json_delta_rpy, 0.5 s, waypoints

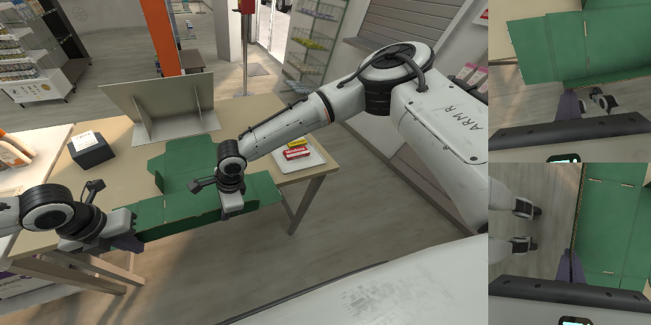R 406 -38 826, 0 14 -99, 100 1 0, 3. L 380 213 832, 0 -14 -99, 1 -99 14, 0. Base. Head -17 48. Camera 145 -23 1359, 64 -19 -74, -29 -96 0

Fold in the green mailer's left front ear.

{"right": {"position": {"x": 0.0, "y": -0.3, "z": -1.2}, "rotation": {"roll": -0.2, "pitch": 0.3, "yaw": 0.2}, "grip": 0.00}, "left": {"position": {"x": 63.3, "y": -28.3, "z": -1.2}, "rotation": {"roll": -0.1, "pitch": 0.2, "yaw": 0.0}}, "head": {"pan": 0.1, "tilt": -0.1}}
